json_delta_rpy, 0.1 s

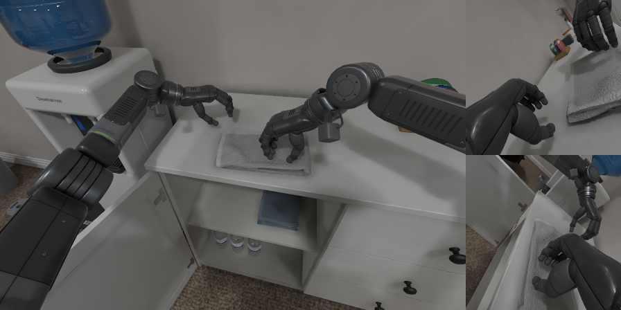R 593 36 420, 7 0 -100, 18 98 1, 30, tips 15 24 124, 21 69 125, 4 69 125, -13 70 121, -28 72 109. L 736 226 413, 23 -44 -87, -40 77 -49, 37, tips 15 -21 124, 21 -73 125, 4 -72 125, -13 -73 122, -27 -75 109. Camera 196 25 790, 70 23 -68, 26 -96 -6

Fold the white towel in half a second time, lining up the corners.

{"left": {"position": {"x": -4.2, "y": -3.8, "z": -0.6}, "rotation": {"roll": -0.5, "pitch": -0.1, "yaw": 0.5}}}
